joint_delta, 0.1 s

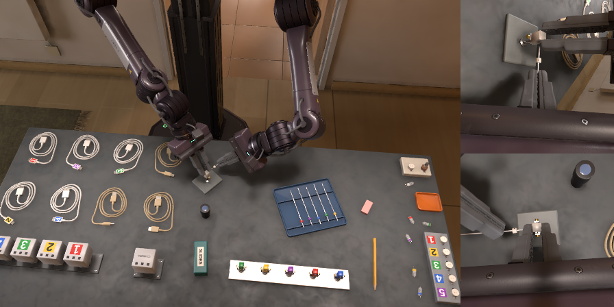R joints 20 -6 -53 53 -15 -38 13, 453 164 800, 29 41 -87, 81 -58 -1, 11. L joints 15 24 -7 40 -76 -10 -155, 414 210 793, 8 -74 -67, -45 -62 64, 1. Torso joints 901. Camera 1034 361 1749, -56 -12 -82, -20 98 -1

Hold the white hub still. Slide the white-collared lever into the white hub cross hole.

R500500500500501500500489 L499500501502500499501499
